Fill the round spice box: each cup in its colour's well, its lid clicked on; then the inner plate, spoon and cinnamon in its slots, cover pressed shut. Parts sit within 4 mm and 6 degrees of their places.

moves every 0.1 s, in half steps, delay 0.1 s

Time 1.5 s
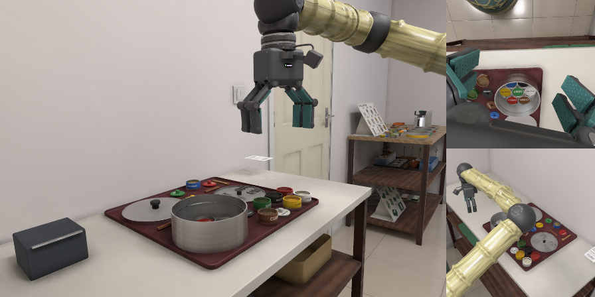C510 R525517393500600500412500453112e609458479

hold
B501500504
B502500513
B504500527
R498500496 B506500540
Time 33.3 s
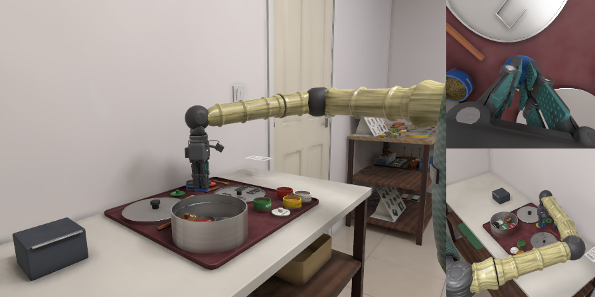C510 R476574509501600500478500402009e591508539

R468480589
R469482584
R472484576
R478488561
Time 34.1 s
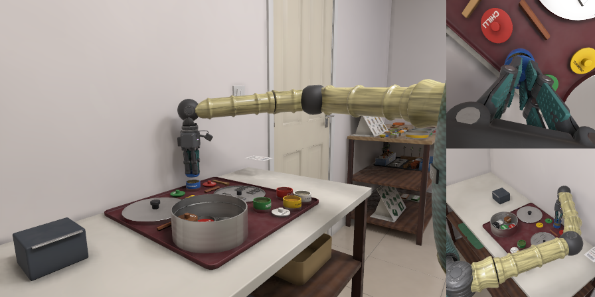C510 R467569533500600500478500402009e587506536

hold
hold
R500514500e503514501
R500528500
R500538500
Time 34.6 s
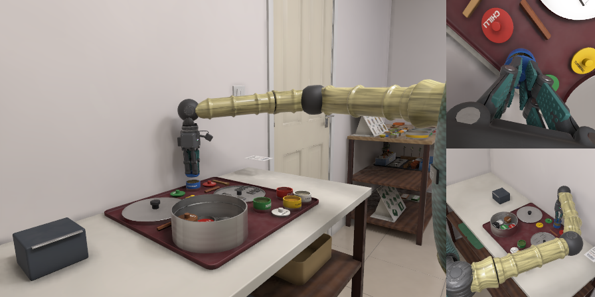C510 R467571533500600500478501402009e587508536

R499534498
R501532497
R499528498
R499530498
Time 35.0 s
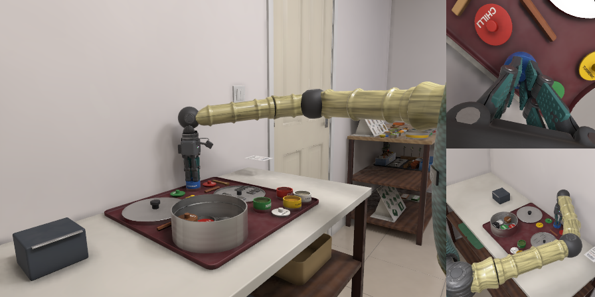C510 R467576533500600501478501402009e586510536

hold
hold
R500518500
R501504497
R503480492
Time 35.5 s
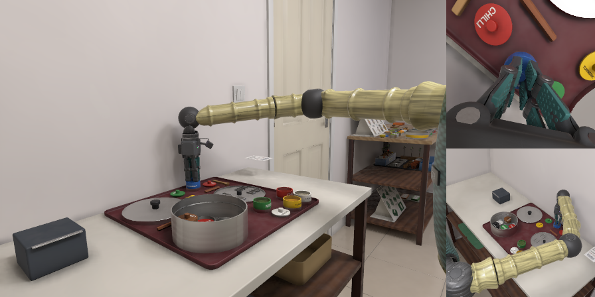C510 R467576533500600501478501402009e586510536

R506456481500502500500
R514446461500516500500
R523456441500530500500
R525472428500536500500e515488508
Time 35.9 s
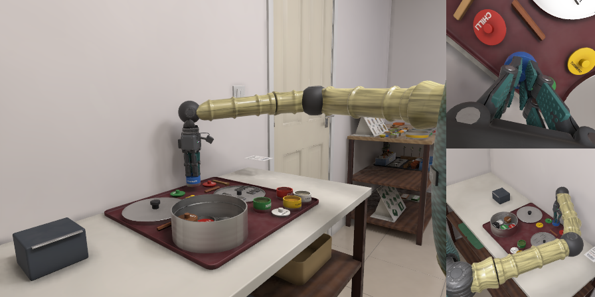C510 R469568527500600501470501405009e589505538

R527478423499536498500e514490506
R529480417497536499500e509490504
R530480414498538501500e506486503
R531480416500538500500e505488502
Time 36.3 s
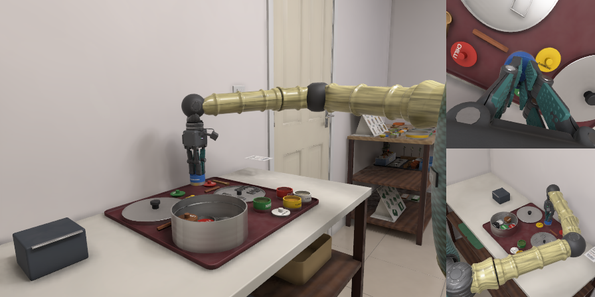C510 R474564512500600501448501414009e591503539

R530480419499536498500
R529482417497536499500
R529482417497536499500
R529480417499536498500
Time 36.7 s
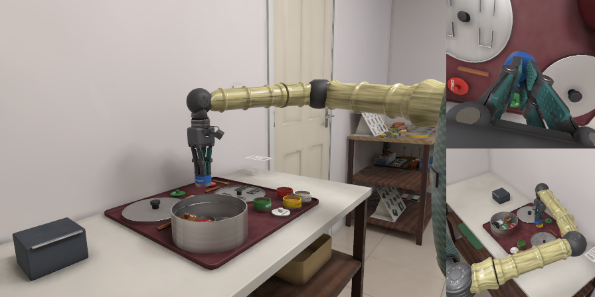C510 R482560492500600501424500435009e592499539

R527480418500536500500
R529482417500538500500e490490494
R530484419499536498500
R529488417497536499500
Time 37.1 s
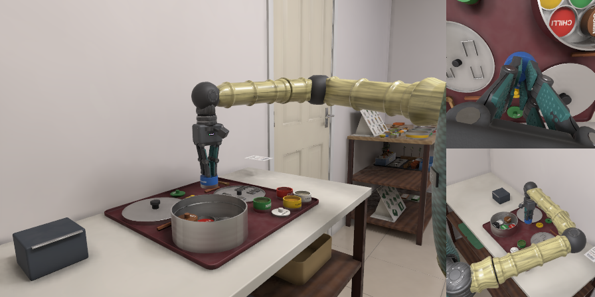C510 R488556474500600501409500458009e589496537

R528492415497536499500
R531492416500536500500
R530494419500538500500
R529496417500536500500e472494481
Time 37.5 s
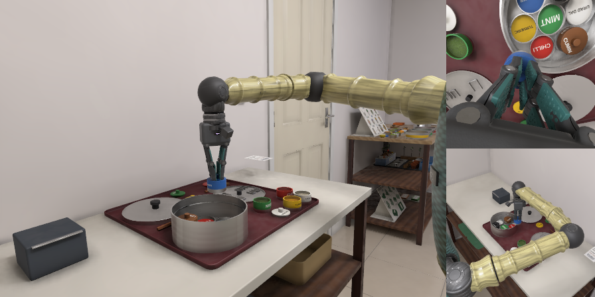C510 R494554456500600501401500485009e584492533

R528498415499536498500
R528498420497536499500
R526498425498532501500
R520498444500524500500
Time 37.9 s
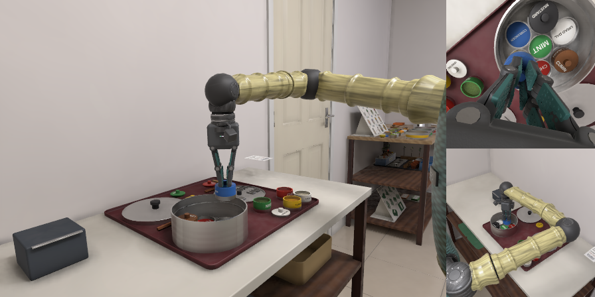C510 R500554439500600500401500512009e578490528

R514498466499516498500
R505498484
R502500495500502500500
hold
